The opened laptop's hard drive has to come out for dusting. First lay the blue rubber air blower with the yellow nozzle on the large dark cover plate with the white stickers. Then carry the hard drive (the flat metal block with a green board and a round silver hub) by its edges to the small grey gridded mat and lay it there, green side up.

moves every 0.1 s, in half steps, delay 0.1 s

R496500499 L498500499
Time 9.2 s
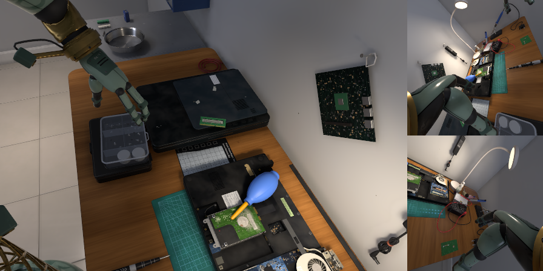C549 R469595256500600500590500457080t513490603i518589604m503590605e405532233 L463594348500600500410500543080t513510603i518411604m503411605e429517321

L509502496501502498500
L529504490505504495500
R498500499 L550508485508506492500
L567512478509510487500
L582514474510512485500
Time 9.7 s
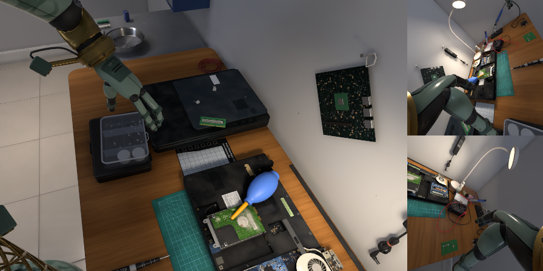C549 R469595256500600500590500457080t513490603i518589604m503590605e405532233 L472596345504600504411502546080t513510603i518411604m503411605e431519319

L596516473512512482500
L602520469513514480500
L600522470515516479500
L600526470515514479500
L600528470513514480500
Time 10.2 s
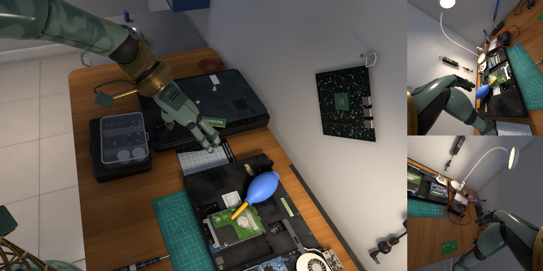C549 R469595256500600500590500457080t513490603i518589604m503590605e405532233 L500601338521597515419509559080t513510603i518411604m503411605e441528316

L594530473512514482500
L587532475512512482500
L577532478510510485500
L567528480509508487500
L554524484507506488500
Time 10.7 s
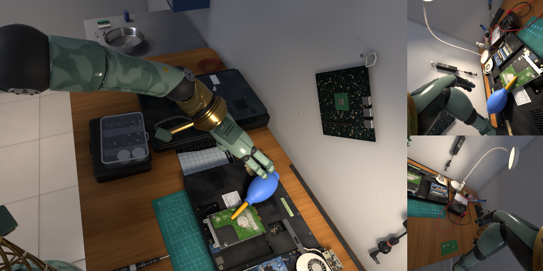C549 R469595256500600500590500457080t513490603i518589604m503590605e405532233 L526610331536591522428512568080t513510603i518411604m503411605e451545317

L542522487506506490500
L527514491504504493500
L507504496
hold
L494498500
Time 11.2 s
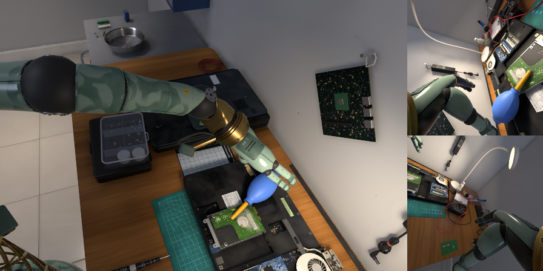C549 R469595256500600500590500457080t513490603i518589604m503590605e404532233 L535614328542588524431514571080t513510603i518411604m503411605e455556319

hold
hold
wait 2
L489498499
L487498497
hold
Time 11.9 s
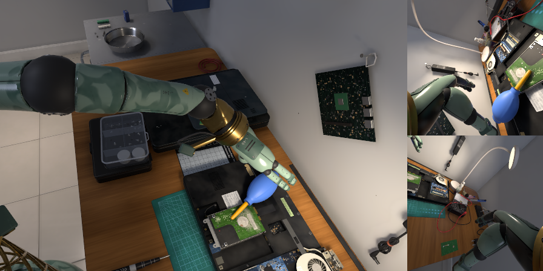C549 R469595256500600500590500457080t513490603i518589604m503590605e404532233 L535614328542588524431514571080t513510603i518411604m503411605e455555319

hold
hold
L496516501500504500500t500499500i500501500
L499534502500506500500t500484504i500510503m500506501
L499546504500506500500t500497501i500502501m500503500
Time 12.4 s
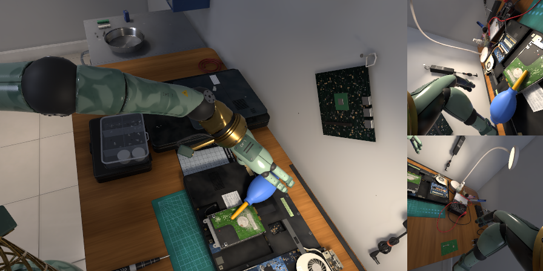C549 R469595256500600500590500457080t513490603i518589604m503590605e404532233 L535618328543588523433514573080t513507604i518413605m503411605e455558321

L499550504500506500500t500485502i500510502m500504500
L499548502t501468499i499521502m500509500
L496542501t500497501i500501500m500502500
L496532501t501485499i500507500m500508500
L496524499t500524497i501482496m500496499
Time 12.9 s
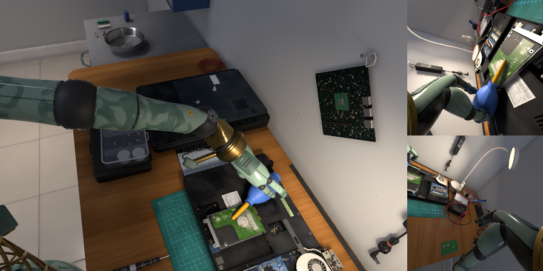C549 R469595256500600500590500457080t513490603i518589604m503590605e404532233 L536630329543588521435514575051t512488607i517430608m504419606e456569325

L494512500t500521497i501486497
Lt500525496i501483496m500495500
Lt500508498i500490496
Lt500499500i500496498
L489496499i500499499
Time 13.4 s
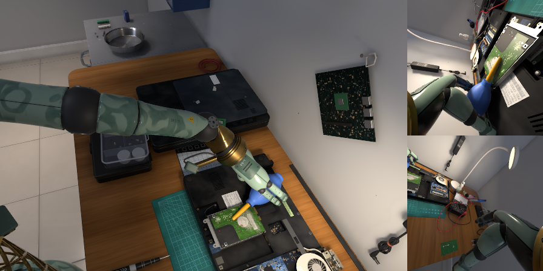C549 R469595256500600500590500457080t513490603i518589604m503590605e404532233 L537633330543588521435514575080t513509604i518416606m503416605e456574327

hold
Lt500490500i500503499m500508500
Lt500487500i500506499m500512500
Lt500488500m500511500
Lt500489500i500507499m500512500
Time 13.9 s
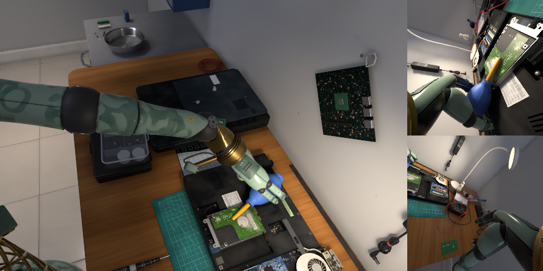C549 R469595256500600500590500457080t513490603i518589604m503590605e404532233 L537633330543588521435514575061t513497605i518423606m504424605e456574327

Lt500489500i500510500m500511500
Lt500494500i500511500m500505500
Lt500496500i500504500m500505500
Lt500497500i500505500
Lt500501500i500501500m500501500
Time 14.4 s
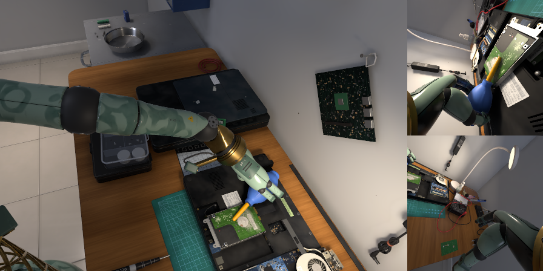C549 R469595256500600500590500457080t513490603i518589604m503590605e404532233 L537633330543588521435514575042t513488605i518433606m503434606e456574327

Lt501478496i500516497m500508498
Lt504458483i499529490m500516494
Lt507449472i499536484m501521492
Lt505462478i500527488m501518494
Lt503477488i500520492m500511497
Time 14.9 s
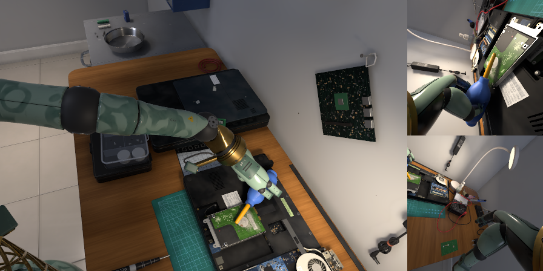C549 R469595256500600500590500457080t513490603i518589604m503590605e404532233 L537633330543588521435514575006t514466599i517448603m504445602e456574327

Lt502485494i500516495m500508499
Lt501489496i499513496m500507499
Lt502493498i496508498m500506499
Lt501499501i498504500m500504500
L489488499t501499501i500503500
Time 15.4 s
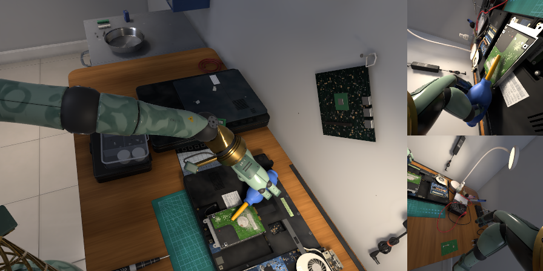C549 R469595256500600500590500457080t513490603i518589604m503590605e404532233 L537633330543588521435514575012t513471603i518448604m504446605e456574327

L489470497t500498500m500503500
L488448495
L486430495t500495499i500504499
L485422498
L487424497t500495499i500503500
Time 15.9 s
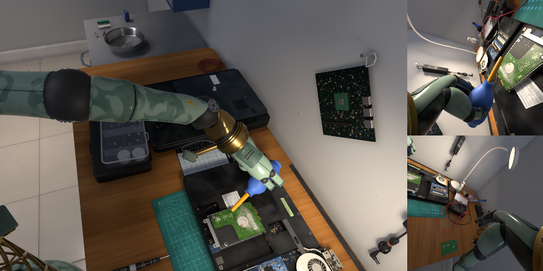C549 R469595256500600500590500457080t513490603i518589604m503590605e404532233 L536620329543588521435514575021t513479605i518446605m504445606e456563323

L489446499
L491476498
hold
Lm500503499
hold
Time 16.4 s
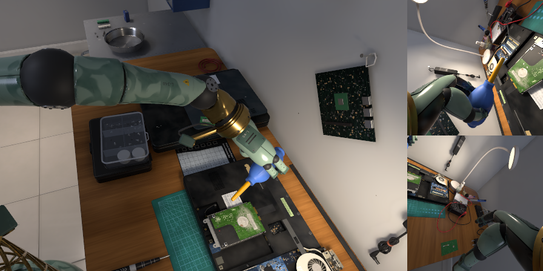C549 R469595256500600500590500457080t513490603i518589604m503590605e405532233 L535611329543588521435514575023t512481605i518445606m504445606e455554321

L494498500
Lt500494499
hold
hold
L490500515499494498500
L483498538499486498500i499504499
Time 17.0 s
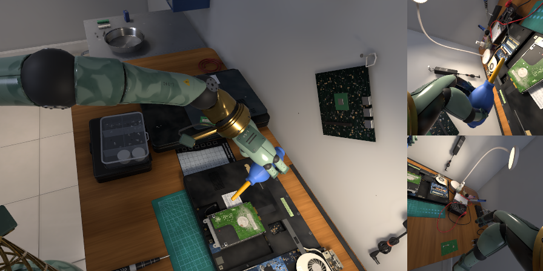C549 R469595256500600500590500457080t513490603i518589604m503590605e404532233 L535611329543588522434514574024t512481605i518445606m504445606e455554321

L477498562499476496500
L470498584499466496500
L467498602499460496500
L465498612499458496500
L464498615499456496500
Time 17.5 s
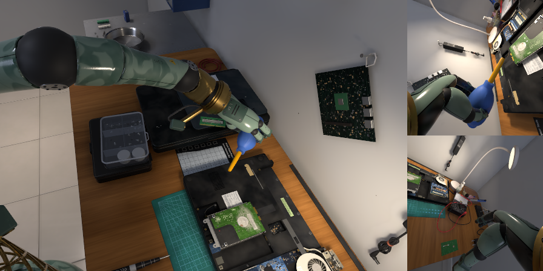C549 R469595256500600500590500457080t513490603i518589604m503590605e404532233 L529611352538587532416518552024t512482605i518445606m504445606e454550325

L464498615501454496500e504512530
L466498614500454494500e502516532
L466498614498454494500e501518543
L465504612499456496500e501526549
L468512608499456496500
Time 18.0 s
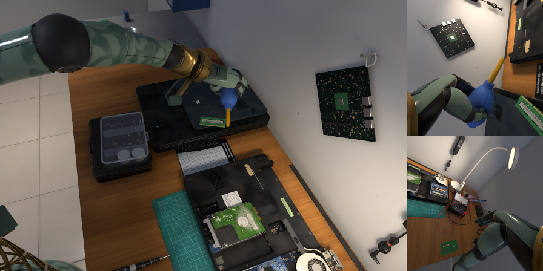C549 R469595256500600500590500457080t513490603i518589604m503590605e404532233 L520611386525586545403522512024t512482605i518445606m504445606e454551335

L473526594501466496500
L475540577501480498500
L478546559
L483544544
L485538529
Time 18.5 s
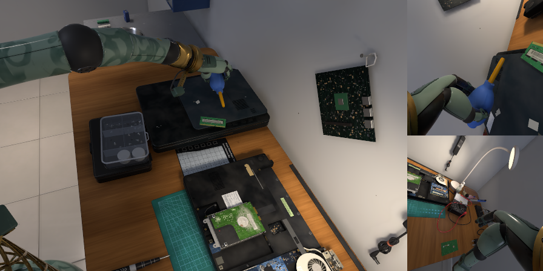C549 R469595256500600500590500457080t513490603i518589604m503590605e404532233 L514621409516586549403524490024t512482605i518445606m504445606e452562349

L488528516
L489516505
hold
L490498494
L492498494499498498500
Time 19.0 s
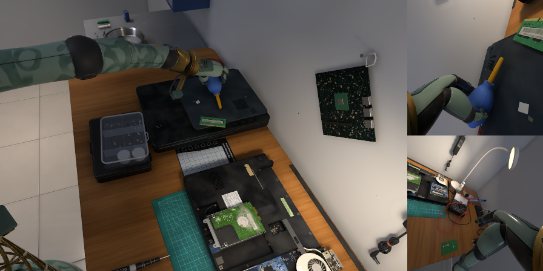C549 R469595256500600500590500457080t513490603i518589604m503590605e404532233 L514627413516586549403524491024t512482605i518445606m504445606e449570356

hold
hold
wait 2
Lt500498500i500498500m500498500
Lt500513501i500483501m500483501
Lt501525499i500470499m500471500
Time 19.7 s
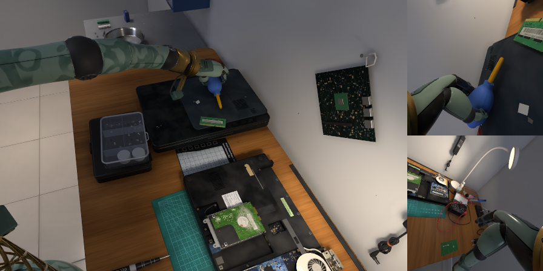C549 R469595256500600500590500457080t513490603i518589604m503590605e404532233 L514627413516586549404524490025t512482605i518444606m504444606e449571356

Lt501526497i500471497m500470498
Lt501520496m500479497
Lt500509498m500491498
hold
L490496494
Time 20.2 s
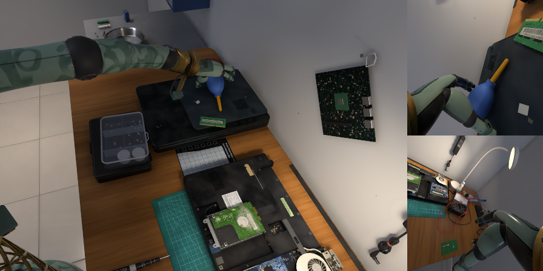C549 R469595256500600500590500457080t513490603i518589604m503590605e404532233 L514627413516586549404524490080t513511603i518411604m503410605e449571356

hold
hold
hold
hold
hold
L493496496
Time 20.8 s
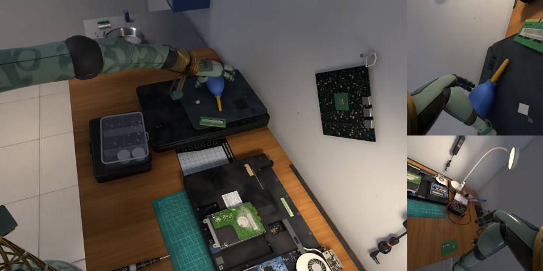C549 R469595256500600500590500457080t513490603i518589604m503590605e404532233 L514627413516586549404524490080t513511603i518410604m503410605e449570355

hold
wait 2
L492496494
L492480494
L492458494
L492436484
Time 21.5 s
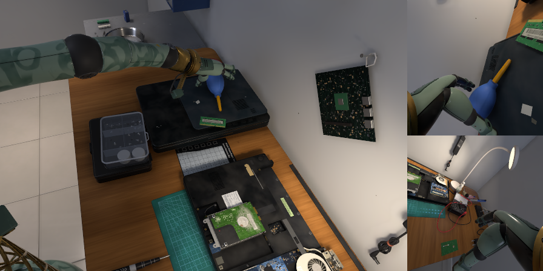C549 R469595256500600500590500457080t513490603i518589604m503590605e404532233 L514625413516586549404524490080t513511603i518410604m503410605e449569355

L491418473500502500500
L490428455499516504500
L491456434497536511500
L492482415494548516500
L493500403492552517500
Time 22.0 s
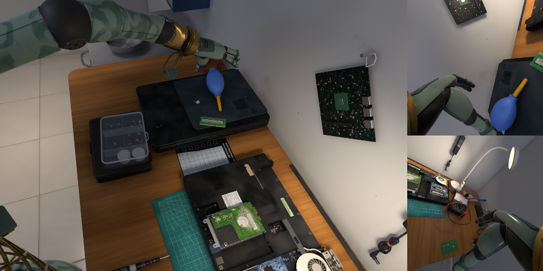C549 R469595255500600500590500457080t513490603i518589604m503590605e404532233 L513608404520587545402521503080t513511603i518410604m503410605e450550349

L495508396492552517500
L495508394492552517500
L494506392492552517500
L494506392492552517500
L497508393492552517500
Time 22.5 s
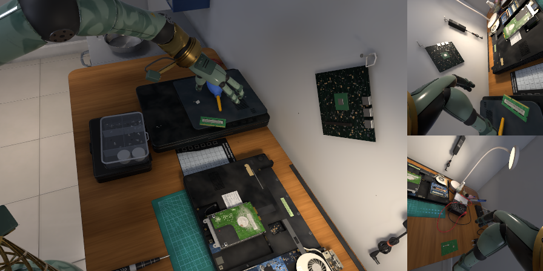C549 R469595256500600500590500457080t513490603i518589604m503590605e404532233 L513609376524593529413507548080t513511603i518410604m503410605e450544341

L497508395491552519500
L497508395491552519500
L497510395492552517500
L497514393491548515500
L497520393493542512500
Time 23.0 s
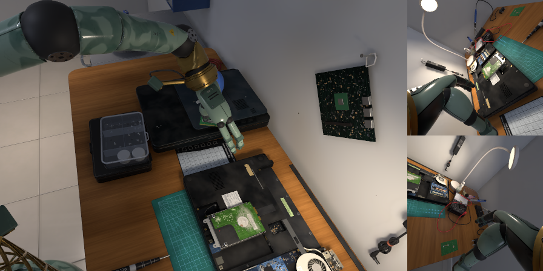C549 R469595256500600500590500457080t513490603i518589604m503590605e404532233 L513611347518598512446500584080t513511603i518410604m503410605e453547334

L495528396496528507500
L494534400497512503500
L495534410
L494532423
L494528437
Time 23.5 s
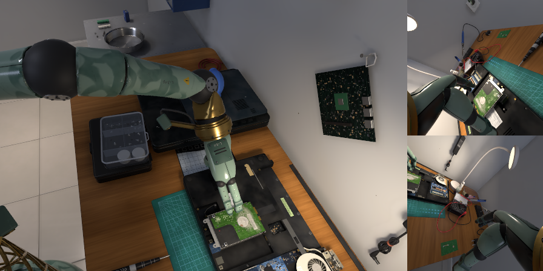C549 R469595255500600500590500457080t513490603i518589604m503590605e404532233 L513619319513599505465500594080t513511603i518410604m503410605e455553322

L495522450
L494514470
L495504489
hold
hold
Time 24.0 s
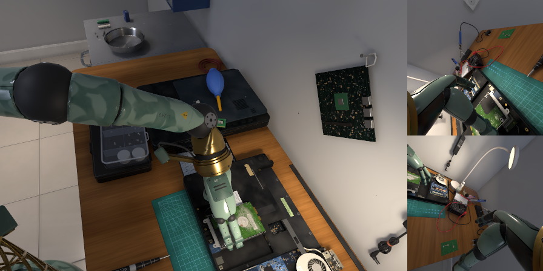C549 R469595256500600500590500457080t513490603i518589604m503590605e404532233 L513624308513599505465500594080t513511603i518410604m503410605e454556316

L494498500
Lm500502501
Li498501500m500516498
Li496501500m500540486
Li496500500m501548466
Li497500500m502536461
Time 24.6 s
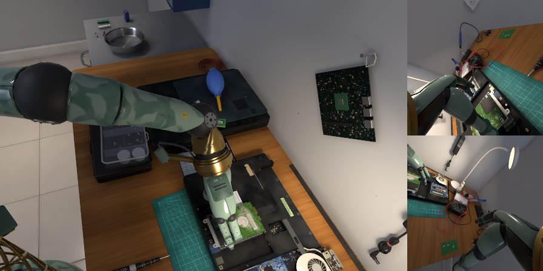C549 R469595256500600500590500457080t513490603i518589604m503590605e404532233 L513624308513599505465500594074t513511603i515411604m503438599e454556316

Lm502516471
hold
Lm500501495
Lm500500498
L496512499
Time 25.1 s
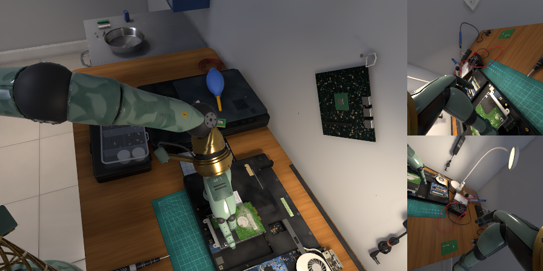C549 R469595256500600500590500457080t513490603i518589604m503590605e404532233 L513624308513599505465500594061t513511603i513411604m505464563e454556316

L496530499
L496538499
L496540499
L494536500
L494528500
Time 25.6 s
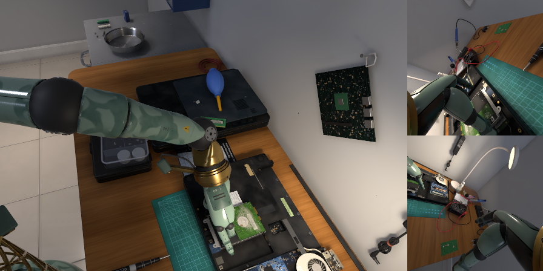C549 R469595256500600500590500457080t513490603i518589604m503590605e404532233 L513633308513599505465500594061t513511603i513411604m505463562e455562317

L494516500
hold
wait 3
Lt500494501i500505501
Lt500488501i500511501
Lt500487501i500511501
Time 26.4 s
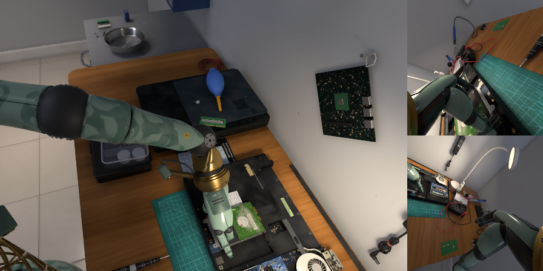C549 R469595256500600500590500457080t513490603i518589604m503590605e404532233 L513636308513599505465500594059t513510603i513412604m505463562e456566318

Lt500493501i500506501
Lt500485501i500515501m500500499
Lt502467497i502534497m500500497
Lt503451489i504549488
Lm500500497
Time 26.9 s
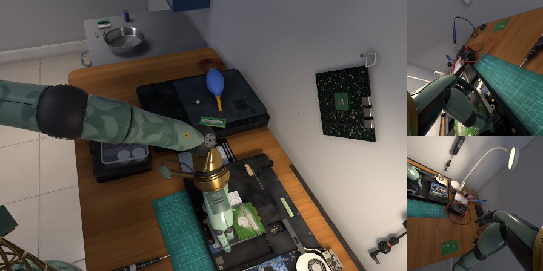C549 R469595256500600500590500457080t513490603i518589604m503590605e404532233 L513636308513599505465500594043t513499605i513422606m505463561e456566318

Lt503451488i504548487m500500497
Lt504452488
Lt505452488m500500497
hold
hold
Lt506453488i504549486m500500498
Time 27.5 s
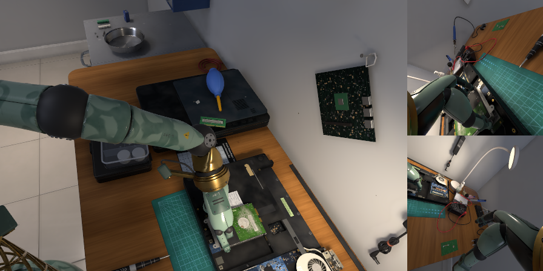C549 R469595256500600500590500457080t513490603i518589604m503590605e404532233 L513636308513599505465500594042t511497605i514422606m505463556e456566318

hold
hold
L494494500i506549487m500499498
L493480498
L493464498
